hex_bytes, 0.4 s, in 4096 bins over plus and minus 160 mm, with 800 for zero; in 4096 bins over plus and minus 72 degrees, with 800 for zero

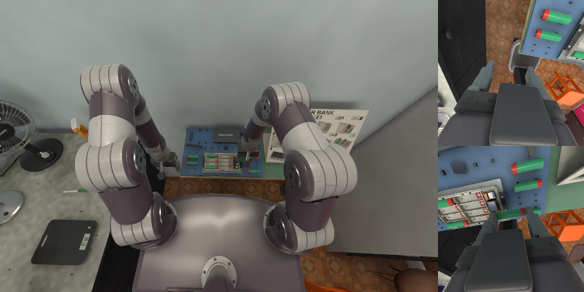R 131 769 372, 1 100 0, 100 -1 -2, 64. L -230 748 313, 0 100 0, 100 0 -3, 70. Base. Camera 1734, 0 86 50, 100 0 0

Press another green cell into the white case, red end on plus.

7E932A7FB8008008006BD8027FA80280080080041F800800800
